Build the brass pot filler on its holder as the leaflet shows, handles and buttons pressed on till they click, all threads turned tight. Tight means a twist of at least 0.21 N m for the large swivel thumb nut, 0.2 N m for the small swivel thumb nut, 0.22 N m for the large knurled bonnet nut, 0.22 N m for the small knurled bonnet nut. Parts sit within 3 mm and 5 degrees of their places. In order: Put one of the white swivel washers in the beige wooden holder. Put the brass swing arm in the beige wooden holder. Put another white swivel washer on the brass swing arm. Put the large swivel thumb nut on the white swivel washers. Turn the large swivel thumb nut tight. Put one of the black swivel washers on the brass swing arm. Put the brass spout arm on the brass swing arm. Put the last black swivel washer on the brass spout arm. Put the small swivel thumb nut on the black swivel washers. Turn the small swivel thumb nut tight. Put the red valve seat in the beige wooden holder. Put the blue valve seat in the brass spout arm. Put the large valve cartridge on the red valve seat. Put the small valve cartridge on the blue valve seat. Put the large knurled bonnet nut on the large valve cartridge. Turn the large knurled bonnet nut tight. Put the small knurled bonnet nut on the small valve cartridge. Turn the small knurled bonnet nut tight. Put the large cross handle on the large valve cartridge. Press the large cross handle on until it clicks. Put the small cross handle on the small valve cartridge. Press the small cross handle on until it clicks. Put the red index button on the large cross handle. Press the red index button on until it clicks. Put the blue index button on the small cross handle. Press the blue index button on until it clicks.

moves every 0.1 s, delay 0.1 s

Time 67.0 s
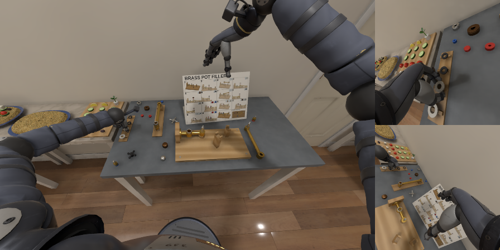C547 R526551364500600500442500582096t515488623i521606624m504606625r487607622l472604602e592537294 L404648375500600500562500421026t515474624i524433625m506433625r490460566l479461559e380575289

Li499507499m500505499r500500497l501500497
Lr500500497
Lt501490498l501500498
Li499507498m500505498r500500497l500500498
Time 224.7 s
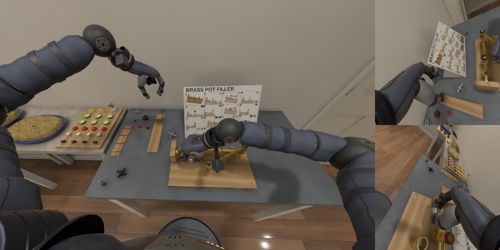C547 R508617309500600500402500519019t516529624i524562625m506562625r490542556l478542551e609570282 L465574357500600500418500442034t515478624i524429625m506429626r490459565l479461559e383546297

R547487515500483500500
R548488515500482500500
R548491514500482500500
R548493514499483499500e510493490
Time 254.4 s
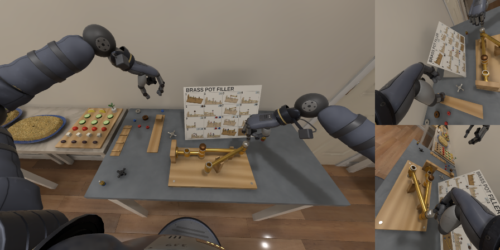C547 R565609325500600500406500535000t521544580i517548625m506543574r490540566l478539560e630568253 L465574357500600500418500442034t515478624i524429625m506429626r490459565l479461559e383545297

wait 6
Rt500501502i500503501m500500501
Rt499499518i499517504m500501512
Rt497481538i501532504m499510532
Rt495458541i503547500m499538547l501500500
Rt495447525i505538498m501560538
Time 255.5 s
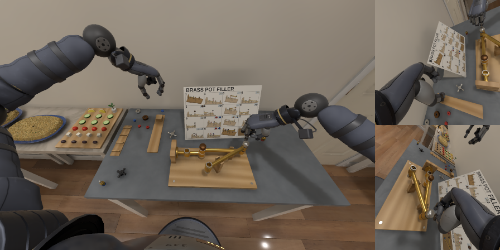C547 R565609325500600500406500535006t519537608i517569629m505546597r490540566l478539560e630568253 L465574357500600500418500442034t515478624i524429625m506429626r490459565l479461559e383546297

Rt497462507i506529495m501547518
Rt499481498m502529502
Rt500493498m501511499
hold
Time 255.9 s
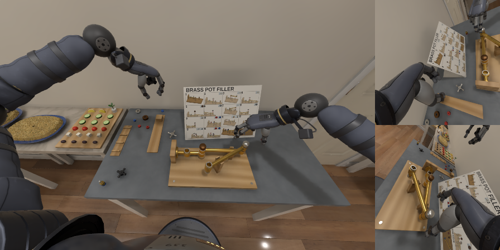C547 R565609325500600500406500535096t515491624i523605625m506602625r490540566l478539560e630568253 L465574357500600500418500442034t515478624i524429625m506429626r490459565l479461559e383546297

hold
hold
Rt500510501i500492501m500495500
Rt500517501i500485501m500488500
Ri500486501m500488500
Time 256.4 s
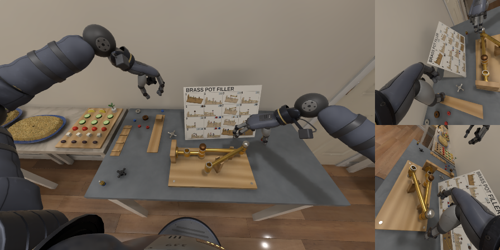C547 R565609325500600500406500535094t515493624i523601625m507603625r490540566l478539560e630568253 L465574357500600500418500442034t515478624i524429625m506429626r490459565l479461559e383546297

Rt500513500i500488500m500488500
Rt500514500i500488500m500488500
Rt500515500i500489500m500488500
Rt500513500i500489500m500488500
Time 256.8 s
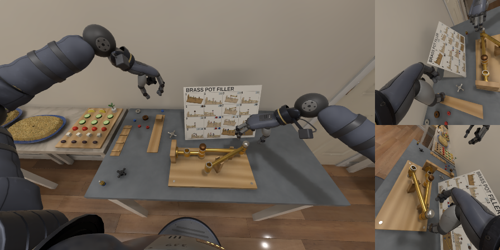C547 R565609325500600500406500535058t515512624i523583626m507587625r490540566l478539560e630568253 L465574357500600500418500442034t515478624i524429625m506429626r490459565l479461559e383546297

Rt500504500i500489500m500488500
Rt500501500i500495500m500489500
Rt500501500i500496500m500495500
Rt500502500m500497500
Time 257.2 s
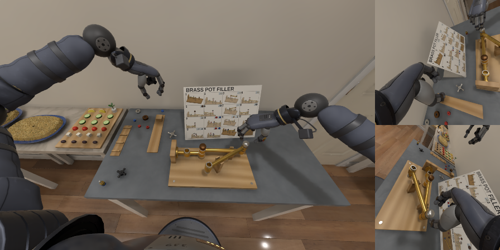C547 R565609325500600500406500535038t515520624i523573626m507573625r490540566l478539560e630568253 L465574357500600500418500442034t515478624i524429625m506429626r490459565l479461559e383546297

Rt500500499
Rt500507499i500495499m500495499r500501498l501500499
Rt500499500i500499500m500499500r500501500l501500500
R500501500t500506499i500497499m500497499r500500499l500500499
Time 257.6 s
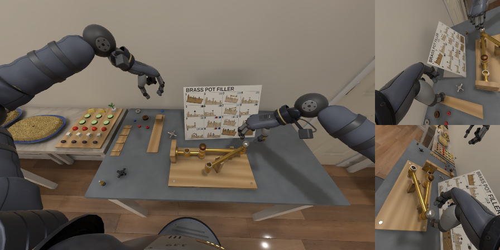C547 R565609325500600500406500535030t515524624i523569625m507569625r490540565l479539559e630568253 L465574357500600500418500442034t515478624i524429625m506429626r490459565l479461559e383546297

R500505500t500499501i500502501m500502501r500500501l500500501
R500509500i500502500m500502500
R501510500
R501511500e501500498
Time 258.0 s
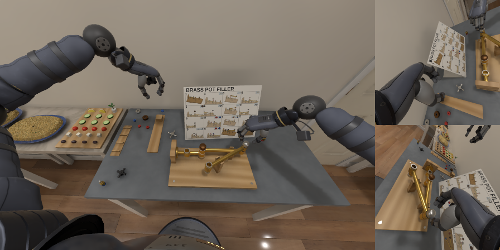C547 R565612325500600500406500535033t515523624i523571625m507571625r490540566l479539560e630569253 L465574357500600500418500442034t515478624i524429625m506429626r490459565l479461559e383546297

R500511500
R500510500
R500510500
R500508500
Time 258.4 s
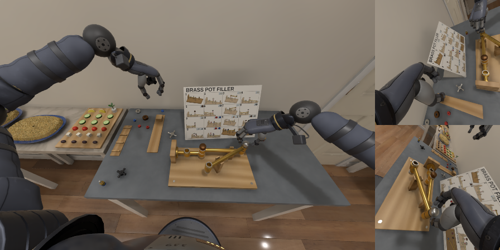C547 R565617325500600500406500535033t515523625i523571625m507571625r490540566l479539560e630570253 L465574357500600500418500442034t515478624i524429625m506429626r490459565l479461559e383545297

R500504500
hold
Rt500502500
Rt500506500i500491500m500491500
Ri500489500m500489500
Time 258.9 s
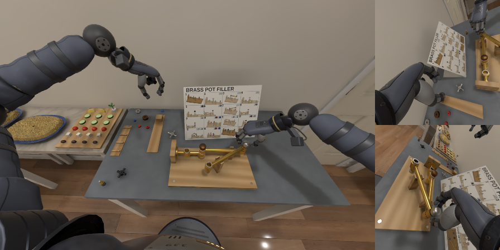C547 R565618325500600500406500535032t515524625i523571625m507571625r490540566l479539560e630571253 L465574357500600500418500442034t515478624i524429625m506429626r490459565l479461559e383546297

Rt500505500i500495500m500494500
Rt500505500m500501500
Rt501508498i499496499m499496498r500500499l500500499
Rt502520493i499489497m499489496r500500497l501500497
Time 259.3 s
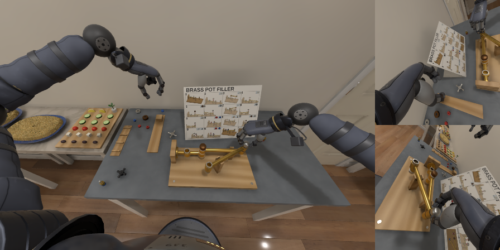C547 R565618325500600500406500535022t515528625i524565626m507566626r490540566l479539560e630571252 L465574357500600500418500442034t515478624i524429625m506429626r490459565l479461559e383545297

Rt503530487i498482494m499482493
Rt503531486i497482493m499482492r500500497
R500500499t503531486i497482493r500500497l501500497
hold
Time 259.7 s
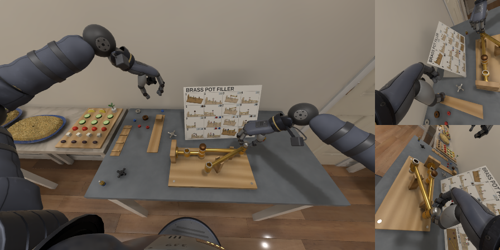C547 R565618325500600500406500535018t516531624i524563625m505563625r490540563l479539557e630571252 L465574357500600500418500442034t515478624i524429625m506429626r490459565l479461559e383545297

Rt503531487r500500497
Rr500500497l500500498
R500500500500505500500t502529488i496483494m501484493l500500498
R500500500500513500500t502528489i497484495m501485494r500501497l500501498
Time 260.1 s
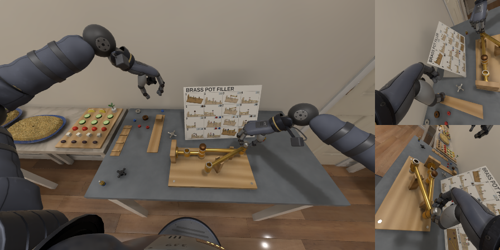C547 R565618325500600500407500537018t515531624i524562625m505564625r490540559l479539554e630570252 L465574357500600500418500442034t515478624i524429625m506429626r490459565l479461559e383545297

R500500500500518500500t502527490i497485495
R500500500500519500500t503526490i497486495m499486494l500501499
R500500500500520500500t505524491i497488495r499501499l500501499
R501500500500520499500t506522492i498489496m499487494
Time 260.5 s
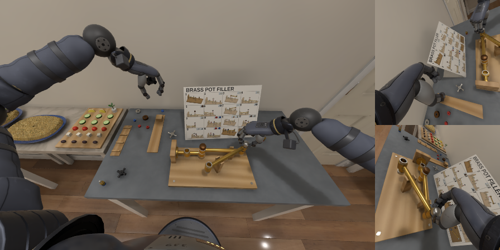C547 R565618325500600500421500562018t512530624i524561625m506564626r490541557l479540552e632569248 L465574357500600500418500442034t515478624i524429625m506429626r490459565l479461559e383546297

R501500500500519499500t506521493i498490496m499488495r500501499l500501499
R501500500500519500500i498489496r500501499l500501499
R501500499500520500500t506522492m499487495
R501500499500520500500t506523492i497488496r500501499
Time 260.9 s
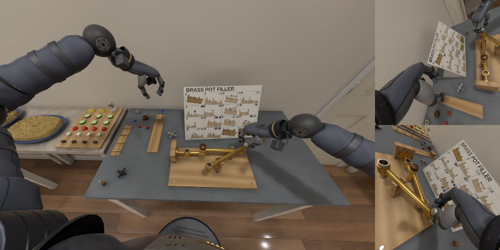C547 R565618325500600500442500582018t513530624i525562625m506564625r490542556l478542551e633569246 L465574357500600500418500442034t515478624i524429625m506429626r490459565l479461559e384545297

R501500500500520500500t506524491i497487495m500486494
R501500500500520500500t507526490i497486495m500485493
R501500500500515500500
R501500500500507500500t508527490m499484493
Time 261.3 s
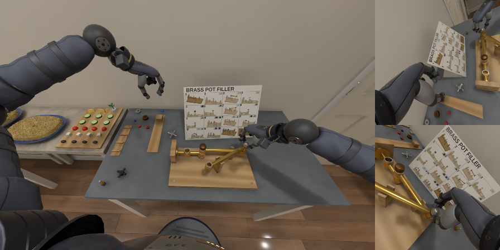C547 R565618325500600500466500594018t512531624i524561625m506564625r490543556l478542551e632570246 L465574357500600500418500442034t515478624i524429625m506429626r490459565l479461559e384545297

Ri497486495
hold
Rt509526490
hold
Rt509524492i497488496m500486494
Rt504512497i498494498m500493497
Rt499500500i501500500m499500500
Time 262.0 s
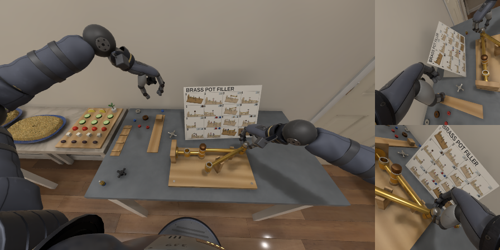C547 R565618325500600501467499595019t512530624i524562625m506565626r490543556l478542551e632571247 L465574357500600500418500442034t515478624i524429625m506429626r490459565l479461559e384546297

Rt500499500i500501500m499501500
Rt500498500i500503500m500503500
Rt501497500i499504500m500504500
Rt501494500i499506500m500505500r500499502l500499502
Rt502496500i499506500m500502500r500499504l500499503
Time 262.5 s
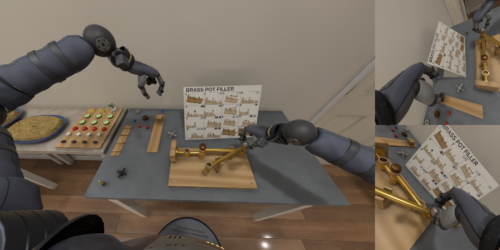C547 R565618325500600500468500595026t512527624i524566625m506568626r490543556l478542551e632570247 L465574357500600500418500442034t515478624i524429625m506429626r490459565l479461559e383545297

Rt502498500i499504500r500497505l501497504
Rt502500500i500501500r500499506l501499505
hold
R500500499500490500500r500500504l500500503e501494499
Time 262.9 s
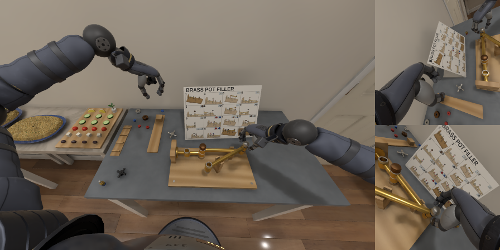C547 R565618325500600500468500595032t514524624i524571625m506570626r490540562l479539556e632570247 L465574357500600500418500442034t515478624i524429625m506429626r490459565l479461559e383546297

R500500499500474500500
R501499500500464500500r500500502l500500502
R501500501500461500500i500499500m501498500
R500500501500460500500t501509500i500495500m501494500
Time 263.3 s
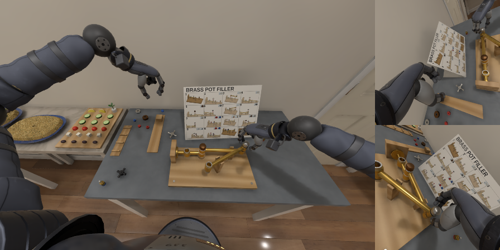C547 R565618325500600500433500575031t514524624i524570625m506570626r490540565l478539559e632568247 L465574357500600500418500442034t515478624i524429625m506429626r490459565l479461559e383545297

R500499501500460500500
R500499500500471500500t500504500i500495500m500494499
R499500499500487501500t500498500i500495500m500500499
Rt499507498i499496499m500495498
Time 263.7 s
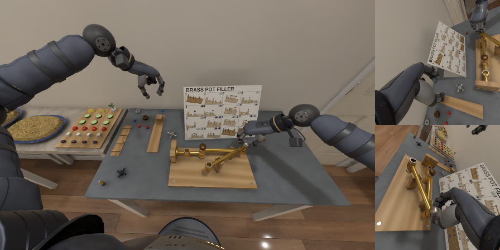C548 R565618325500600500406500535022t516528625i524566626m507565626r490540566l478540559e630570252 L465574357500600500418500442034t515478624i524429625m506429626r490459565l479461559e383545296

Rt501522493i498492497m499490496r500500498l501500498
Rt502531488i498488495m499485494r500500497
Rt502524492i499491497m499488495l501500497
R500499501500505499500m500487495r500500497
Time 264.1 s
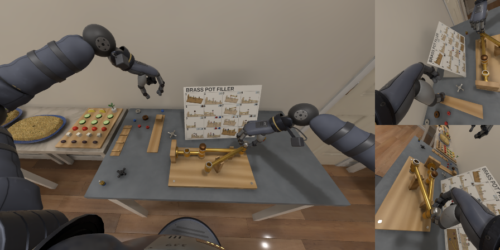C547 R565618325499600500406500535018t516531624i524563625m506565625r490540563l479540557e630570252 L465574357500600500418500442034t515478624i524429625m506429626r490459565l479461559e383545297

R500499500500513499500r500500497l500500498
R500500500501518500500l500500498
R500500500501520500500t503526490i498490497m499485494r500500497l500500498
R501500500500520500500t505529488i498489496m498483493l500501498
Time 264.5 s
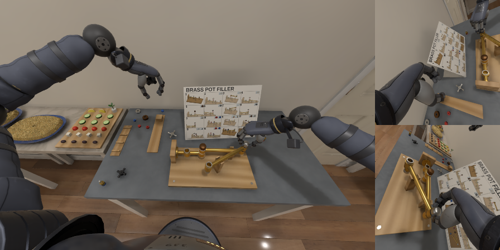C547 R565618325500600500415500552019t513531624i524563625m507566626r490540560l479540555e632569249 L465574357500600500418500442034t515478624i524429625m506429626r490459565l479461559e383545297

R501500501500520500500t507532486i498487496m498481492r500501497l500501498
R501500501500520500500l500501498
R500499501500520500500l500501498
R500499501500520500500t510530487r499501499
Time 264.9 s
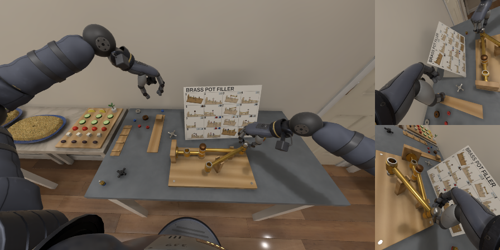C547 R565618325500600500434500575017t510532623i525562625m506566626r491541557l479541552e633568246 L465574357500600500418500442034t515478624i524429625m506429626r490459565l479461559e383546297

R501500501500520500500t511529488i497489496m500482492r499501499l500501499e501497499
R501499501500520500500t512527489i497491497m500483493
R501499501500520500500t513526490m500484493r500501499
R501499501500515500500t513524491i497492497
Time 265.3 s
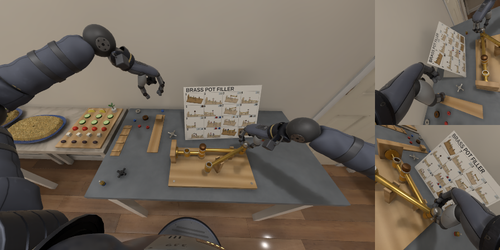C547 R565618325499600500458500591017t509532623i525561625m507566626r490542556l478542551e633568246 L465574357500600500418500442034t515478624i524429625m506429626r490459565l479461559e384546297

R502499501500508499500t514523491i497493497m499485493r500501499
Rt515523492m498485494
Rt515522492
Rt515524491
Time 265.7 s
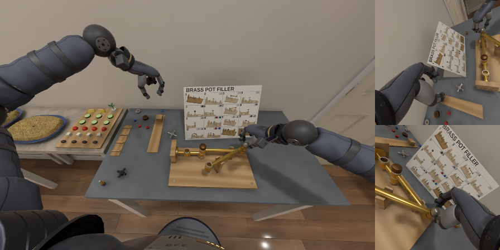C547 R565618325500600501467499594018t510531624i524562625m507566626r490543556l478542551e632569247 L465574357500600500418500442034t515478624i524429625m506429626r490459565l479461559e384546297

hold
R501500500t514525490i497490496
Rt507512497i499495499m500492498
Rt499500500i501500500m501500500
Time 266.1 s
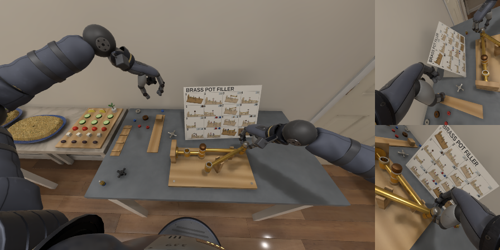C547 R565618325500600501467499594018t511531624i524563625m506566626r490543556l478542551e632569247 L465574357500600500418500442034t515478624i524429625m506429626r490459565l479461559e383546297

Rt500498500i500502500m500502500
R501500500t500497500i500503500m499503500
Rt501496500i499504500m499503500
Rt502494500i499505500m500503499r500499502l500499502
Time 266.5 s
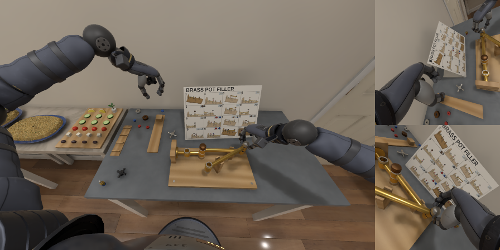C547 R565618325500600500468500595025t511528624i525566625m506569626r490543556l478542551e632569247 L465574357500600500418500442034t515478624i524429625m506429626r490459565l479461559e383546297

Rt503496500i499506500m500501499r500499504l501498503
Ri499503500r500497505l501498506
R500500500499489500500t502499501i500500501r500499506l500499503
R500500500499473500500
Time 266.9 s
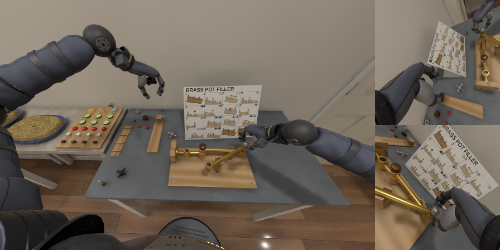C547 R565618325500600500462501592032t514524624i524571625m506570625r490540561l479540556e632569247 L465574357500600500418500442034t515478624i524429625m506429626r490459565l479461559e383546297

R501500500500464501500t501500500i500499500r500501504l500500502
R501500500500462501500t501502500i500498500m500499500r500500503l501499504
R501500501501461500500t501506500i500494500m500495500
R499500501501460500500
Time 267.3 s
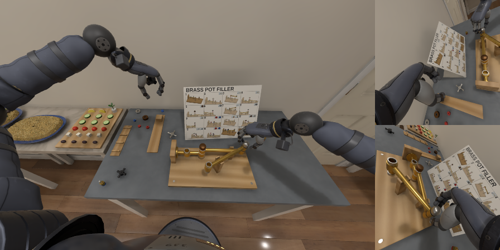C547 R565618325500600500419500558028t515525625i524568626m506569625r490541566l479539559e632568249 L465574357500600500418500442034t515478624i524429625m506429626r490459565l479461559e383546297

R499499500500470500500t500505500i500494500m500495500
Rt500505500i500499500m501500500
R500500499500497500500t500508498i499495499m500497499
Rt502520493i498489496m500491496r500500498l500500498
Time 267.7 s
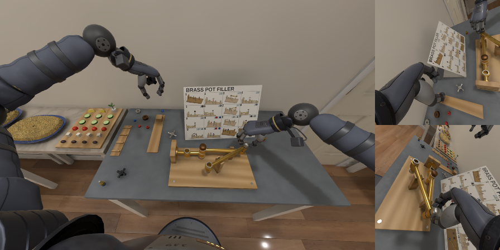C547 R565618325500600500406500534021t515529625i524565626m507566626r490541566l479539560e630569252 L465574357500600500418500442034t515478624i524429625m506429626r490459565l479461559e383546296

Rt503530487i497483494m499484493r500500497l501500497
Rt503530487i498483494m499484493
R500499500500505500500t503531486i498482493m499483493r500500497l501501497
R500499500500513500500r500500497
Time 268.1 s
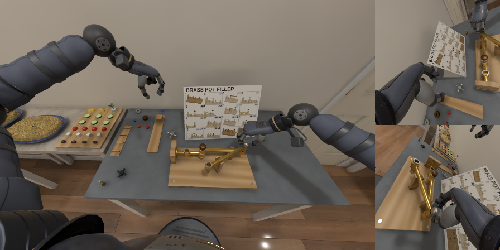C547 R565618325500600500407500537018t515531624i525563625m506564625r490540563l479539556e630569252 L465574357500600500418500442034t515478624i524429625m506429626r490459565l479461559e383546296

R500499500500518500500m500484493l500500498
R500499500500520500500t504530487i496484494r500500497l500500498
R500499500500520500500t506529488i496485495m500485493l500500498
R500499500501520500500t508528489i496487496r500501497l500501498
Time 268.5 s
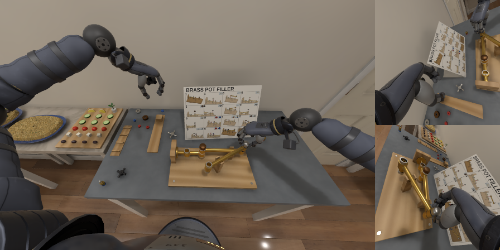C547 R565618325500600499421500562017t510531624i525561625m507565625r490540559l479540554e632568248 L465574357500600500418500442034t515478624i524429625m506429626r490459565l479461559e383546297

R501499501501520500500t510527490i497488496m499485494l500501498
R501499501500520500500t511525491i497489496m498485494e501495498
R501499502500520499500t513523492i498490496m498485494r499501498l500501499
R502499502500520499500t516522492i498492497l500501499
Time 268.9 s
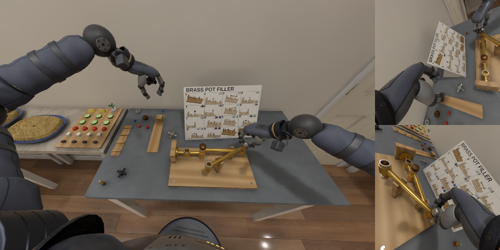C547 R564618325500600500442500581017t507531623i524559625m507566625r490541557l479541552e633567246 L465574357500600500418500442034t515478624i524429625m506429626r490459565l479461559e384546297

R503499502500521500500t516522493i498494498m499486495
R504499502500521500500m498485494r500501499
R505500502500516499500t504521492i498494498m498483493
R506500502500508499500t497514494i499494497m498481491
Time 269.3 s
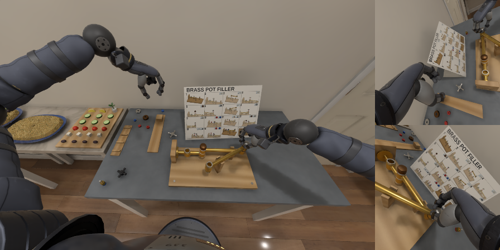C547 R564618325499600500465500594002t524544620i523556624m506566626r490542556l478542551e633568247 L465574357501600500418501442034t515478624i524429625m506429626r490459565l479461559e384545297

R508500501500503499500t494511496i499493498m499486495r500501500
Rt494508497
Ri499494498 L503499499
Rt493506498i499494498m500488496
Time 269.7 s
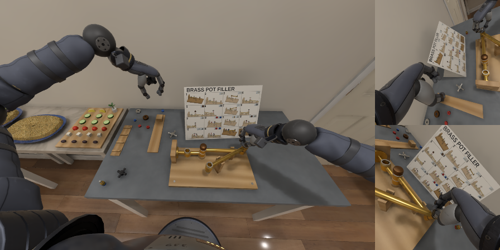C547 R564618325499600500467499594000t524546620i523556624m506564626r490543556l478542551e633568247 L465574357501600500418501442034t515478624i524429625m506429626r490459565l479461559e384545297

Rt493502500i499496499m500490497
Rt493499500i500498499m500491497r500500501l500500501
Rt492490502i500505500m500498498r500499502 L502499499
Rt491482504i501512501m500503499r500498505l501498505
Rt491479504i501513501m500505499r500498508l501498507
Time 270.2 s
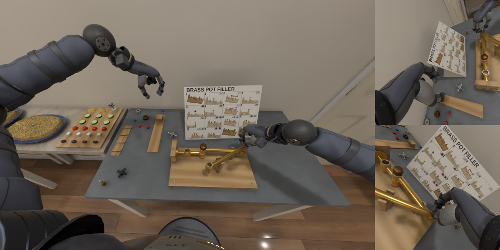C547 R564617325499600501467499594005t525543620i523561624m506566626r490542558l478541553e633568247 L465574357501600500418501442034t515478624i524429625m506429626r490459565l479461559e384545297

Rt488476504m500505499
Rt485473504i500504500m500503500r500499505l500499504
Rt486481501r500500502l500500502
Rt498497500
